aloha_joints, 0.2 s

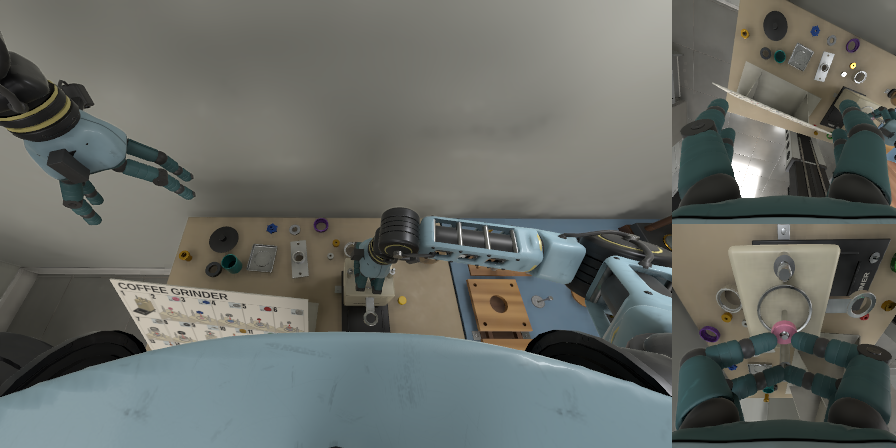R joints 44 43 -83 124 -130 77 80, 302 -65 927, 0 19 -98, -100 1 0, 11, tips 19 -13 109, 19 14 110, -19 6 107, -19 -6 107. L joints 133 84 -112 133 -73 102 -20, 332 297 1212, 0 0 -100, 34 -94 0, 112, tips 19 66 131, 19 -66 131, -19 -66 131, -19 66 131. Torso joints 842. Base. Head 0 62. Camera 117 0 1523, 47 0 -88, 0 -100 0
[2.315, 1.461, -1.951, 2.317, -1.270, 1.777, -0.356, 1.00, 0.019, 0.066, 0.131, 0.019, -0.066, 0.131, -0.019, -0.066, 0.131, -0.019, 0.066, 0.131, 0.769, 0.750, -1.452, 2.166, -2.263, 1.338, 1.397, 0.10, 0.019, -0.013, 0.109, 0.019, 0.014, 0.110, -0.019, 0.006, 0.107, -0.019, -0.006, 0.107, 0.842, 0.000, 0.000, 0.000, -0.001, 1.080]

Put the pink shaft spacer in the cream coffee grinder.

[2.315, 1.461, -1.952, 2.316, -1.271, 1.778, -0.357, 1.00, 0.019, 0.066, 0.131, 0.019, -0.066, 0.131, -0.019, -0.066, 0.131, -0.019, 0.066, 0.131, 0.745, 0.739, -1.472, 2.120, -2.294, 1.298, 1.382, 0.00, 0.019, -0.007, 0.105, 0.019, 0.005, 0.103, -0.019, 0.001, 0.104, -0.019, -0.001, 0.104, 0.842, 0.000, 0.000, 0.000, -0.003, 1.080]
